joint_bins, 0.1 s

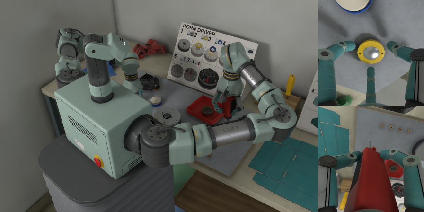R joints 90 38 -72 111 -133 136 123, 449 -171 1053, -1 0 -100, 17 99 0, 41, tips 0 -28 144, 26 13 145, -25 13 145. L joints 87 63 -111 118 -127 83 -71, 397 330 835, 0 0 -100, -26 -97 0, 69, tips 0 42 147, 37 -21 147, -37 -21 146. Torso joints 372. Base. Camera -456 -784 1986, 51 57 -64, 71 -70 -5

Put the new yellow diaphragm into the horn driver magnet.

128 128 128 128 128 128 128 47 128 128 128 128 128 128 128 128 128 127 128 128 127 128 127 128 124 128 128 128 128 128 128 128 128 128 128 128 128 128
